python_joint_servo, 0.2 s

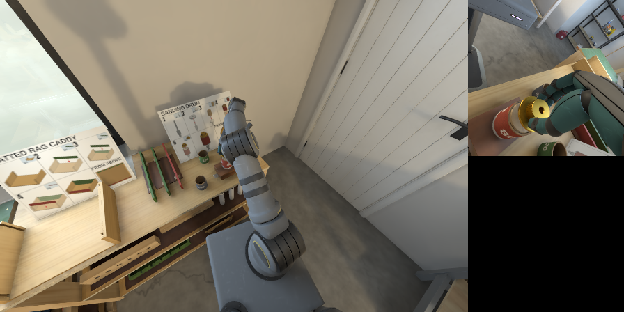R joints -12 52 -35 64 -132 -103 32, 500 13 162, 0 0 -100, -58 81 0, 25, tips 13 19 104, 20 57 105, 5 56 105. Torso joints 539. Base. Camera 13 134 726, 61 -20 -77, -32 -95 0
arm.servo_j([-0.207, 0.904, -0.603, 1.123, -2.303, -1.796, 0.567])
arm.gripper.move(0.025)
arm.move_thumb(0.013, 0.019, 0.104)
arm.move_index(0.020, 0.057, 0.105)
arm.move_middle(0.005, 0.056, 0.105)
torso.move(0.539)
base.move(0.000, 0.000, 0.000)

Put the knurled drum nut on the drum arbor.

arm.servo_j([-0.207, 0.905, -0.603, 1.125, -2.306, -1.794, 0.561])
arm.gripper.move(0.010)
arm.move_thumb(0.015, 0.032, 0.101)
arm.move_index(0.019, 0.050, 0.104)
arm.move_middle(0.005, 0.052, 0.103)
